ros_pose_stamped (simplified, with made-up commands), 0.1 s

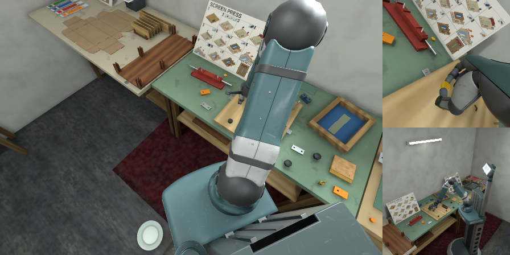R 459 -290 49, 1 -1 -100, 79 -62 1, 7, tips 18 31 107, 18 61 108, 7 44 65. Base. Camera 0 153 765, 47 -18 -86, -35 -94 0
pose: {position: {x: 0.4586, y: -0.2903, z: 0.0494}, orientation: {x: 0.899, y: 0.437, z: 0.004, w: 0.006}}
gripper: {position: 0.0070}
thumb: {thumb_x: 0.0184, thumb_y: 0.0310, thumb_z: 0.1065}
index: {index_x: 0.0179, index_y: 0.0615, index_z: 0.1078}
middle: {middle_x: 0.0066, middle_y: 0.0445, middle_z: 0.0646}
base: {forward: 0.0000, left: 0.0000, turn_left: 0.000}

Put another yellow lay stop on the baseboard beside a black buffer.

pose: {position: {x: 0.4050, y: -0.2769, z: 0.0419}, orientation: {x: 0.910, y: 0.414, z: 0.001, w: 0.005}}
gripper: {position: 0.0026}
thumb: {thumb_x: 0.0178, thumb_y: 0.0322, thumb_z: 0.1051}
index: {index_x: 0.0183, index_y: 0.0574, index_z: 0.1062}
middle: {middle_x: 0.0066, middle_y: 0.0446, middle_z: 0.0647}
